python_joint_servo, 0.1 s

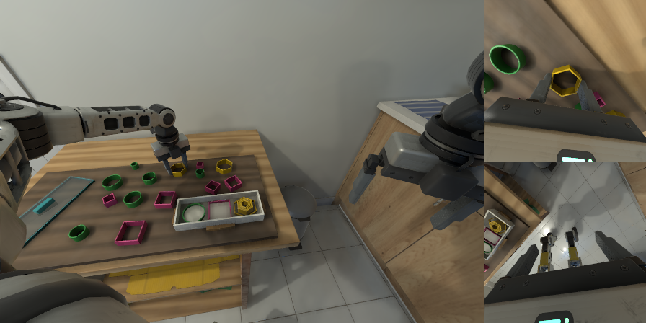R joints 97 40 -81 114 -79 100 -104, 378 -129 1039, 0 0 -100, 0 -100 0, 110. L joints 81 64 -99 75 90 -72 72, 466 447 838, -1 0 -100, 87 -49 -1, 50. Torso joints 410. Base. Camera 117 34 1291, 69 30 -66, 40 -92 0
right.servo_j([1.696, 0.699, -1.421, 1.997, -1.387, 1.739, -1.821])
right.gripper.move(0.110)
left.servo_j([1.408, 1.118, -1.735, 1.313, 1.578, -1.258, 1.264])
left.gripper.move(0.050)
torso.move(0.410)
base.move(0.000, 0.000, 0.000)

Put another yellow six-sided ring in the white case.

right.servo_j([1.696, 0.700, -1.421, 1.998, -1.387, 1.739, -1.821])
left.servo_j([1.433, 1.132, -1.723, 1.334, 1.576, -1.294, 1.270])
left.gripper.move(0.045)
